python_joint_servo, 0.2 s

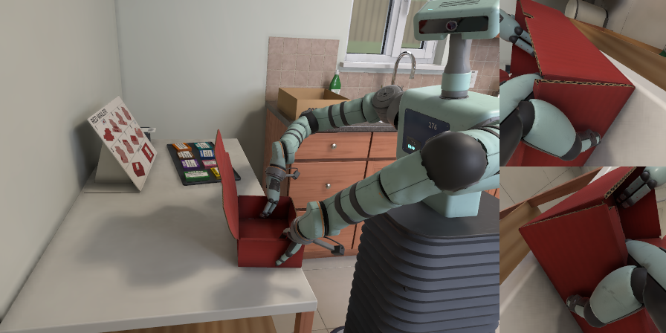R joints 55 55 -60 106 73 -54 -11, 507 -131 822, 37 -14 -92, 16 98 -9, 4, tips 12 33 102, 16 49 103, 3 49 102. L joints 96 53 -117 100 74 -6 -20, 520 109 820, 45 2 -89, 6 100 5, 3, tips 12 -30 103, 18 -45 103, 5 -47 103. Torso joints 229. Base. Camera 748 828 1359, -18 -91 -36, -98 18 5
right.servo_j([0.959, 0.952, -1.054, 1.852, 1.275, -0.949, -0.199])
right.gripper.move(0.004)
right.move_thumb(0.012, 0.033, 0.102)
right.move_index(0.016, 0.049, 0.103)
right.move_middle(0.003, 0.049, 0.102)
left.servo_j([1.673, 0.926, -2.039, 1.746, 1.299, -0.109, -0.352])
left.gripper.move(0.003)
left.move_thumb(0.012, -0.030, 0.103)
left.move_index(0.018, -0.045, 0.103)
left.move_middle(0.005, -0.047, 0.103)
torso.move(0.229)
base.move(0.000, 0.000, 0.000)

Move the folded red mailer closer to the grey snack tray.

right.servo_j([0.928, 0.937, -1.052, 1.831, 1.221, -0.900, -0.235])
right.gripper.move(0.000)
right.move_thumb(0.017, 0.060, 0.088)
right.move_index(0.017, 0.032, 0.095)
right.move_middle(0.004, 0.045, 0.101)
left.servo_j([1.676, 0.912, -2.059, 1.729, 1.306, -0.085, -0.368])
left.gripper.move(0.000)
left.move_thumb(0.017, -0.059, 0.088)
left.move_index(0.016, -0.029, 0.095)
left.move_middle(0.004, -0.039, 0.099)
torso.move(0.228)
